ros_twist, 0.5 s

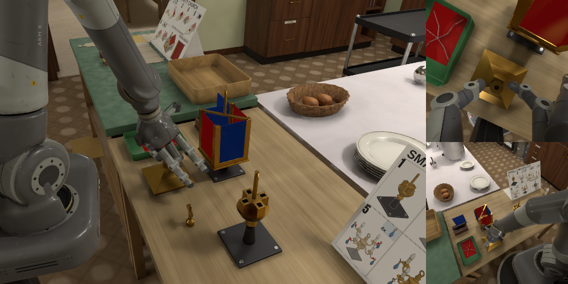R 347 250 829, 21 14 -97, 56 -83 0, 46, tips 0 -36 176, 30 125 157, 0 33 178, -30 124 158. Camera 248 -574 1456, 23 79 -56, 96 -26 2

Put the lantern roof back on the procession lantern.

twist: {linear: {x: -0.001, y: 0.001, z: -0.001}, angular: {x: 0.00, y: 0.00, z: 0.00}}
gripper: {position: 0.036}
thumb: {thumb_x: 0.000, thumb_y: 0.010, thumb_z: 0.000}
index: {index_x: 0.000, index_y: 0.000, index_z: 0.000}
middle: {middle_x: 0.000, middle_y: -0.009, middle_z: 0.000}
ring: {ring_x: 0.000, ring_y: 0.000, ring_z: 0.000}
